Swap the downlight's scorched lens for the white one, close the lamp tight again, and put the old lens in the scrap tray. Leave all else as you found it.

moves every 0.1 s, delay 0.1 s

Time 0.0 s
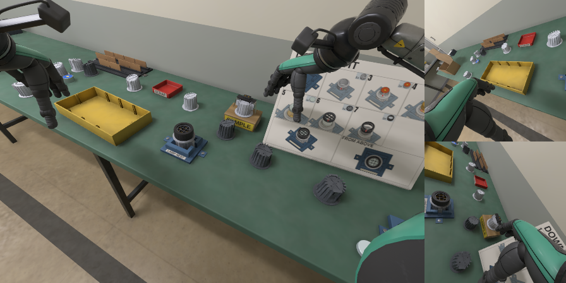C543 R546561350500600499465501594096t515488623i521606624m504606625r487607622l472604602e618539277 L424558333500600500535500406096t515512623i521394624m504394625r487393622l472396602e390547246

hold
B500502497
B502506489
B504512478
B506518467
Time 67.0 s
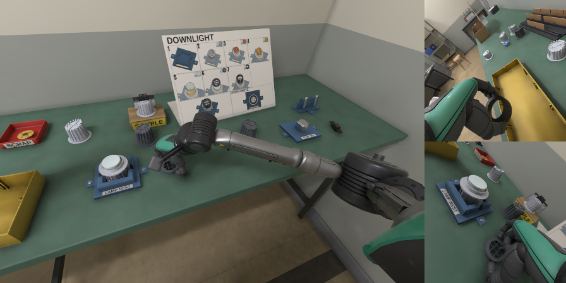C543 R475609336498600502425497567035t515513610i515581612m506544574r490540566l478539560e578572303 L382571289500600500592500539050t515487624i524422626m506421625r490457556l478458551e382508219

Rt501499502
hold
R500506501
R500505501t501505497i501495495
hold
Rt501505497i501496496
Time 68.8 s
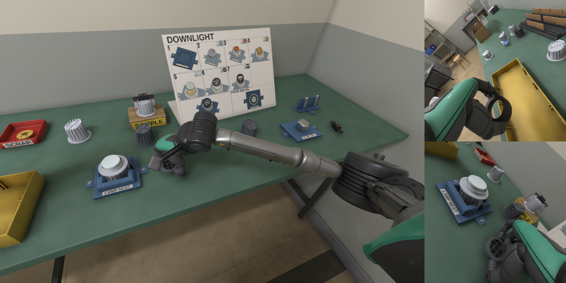C543 R475607335498600502426498567028t516517607i516577607m506544566r490540559l479539554e578572302 L382571289500600500592500539050t515487624i524422626m506421625r490457556l478458551e383507218

R495457498e489490510
R485456495e478492513
R474462493m500501500r500502499l500501499
R461473490
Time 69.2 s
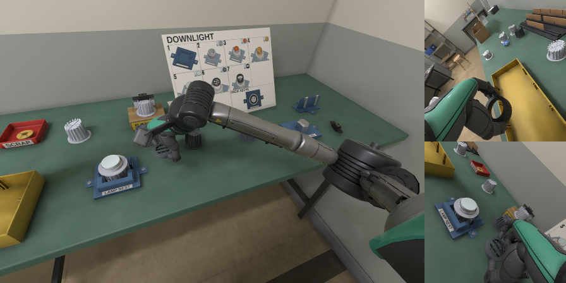C543 R471591334498600502426497567028t516517607i516577607m506544564r490541558l478540553e574568307 L382571289499600500592501539050t515487624i524422626m506421625r490457556l478458551e382507219

R452484487
R448492485
R449496486e449497502
R457497488e457498498
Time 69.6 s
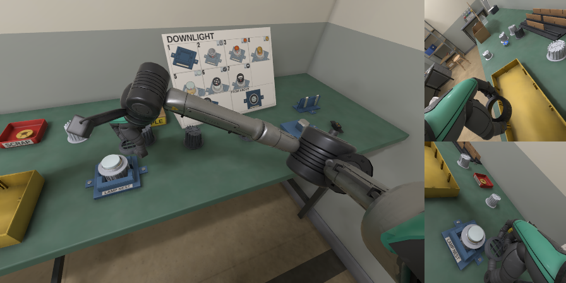C543 R452584329498600501425498567028t516517607i516577607m506545564r490542557l478541552e555565311 L382571289500600500592501539050t515487624i524422626m506421625r490457556l478458551e383507218

R468498491
R483499495
hold
hold
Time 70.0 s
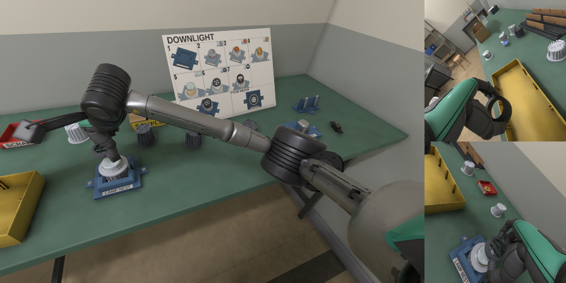C543 R441584326499600501425498567028t516517607i516577607m506545564r490542557l478541552e542564311 L382571289500600500592500539050t515487624i524422626m506421625r490457556l478458551e383507219

hold
hold
hold
R502508499
R503516498
